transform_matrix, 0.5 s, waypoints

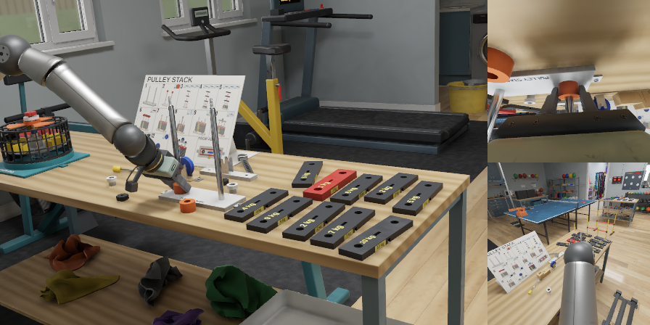R 484 -561 811, 67 1 -74, -2 100 0, 39. Base. Camera -548 -1622 1294, 75 60 -28, 61 -79 -9
matrix: -0.744 -0.020 0.668 0.484 -0.017 1.000 0.011 -0.561 -0.668 -0.003 -0.744 0.811; gripper: 0.039
base: 0.000 0.000 0.000

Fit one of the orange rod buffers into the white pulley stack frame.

matrix: -0.744 -0.020 0.667 0.483 -0.018 1.000 0.010 -0.561 -0.667 -0.004 -0.745 0.811; gripper: 0.056
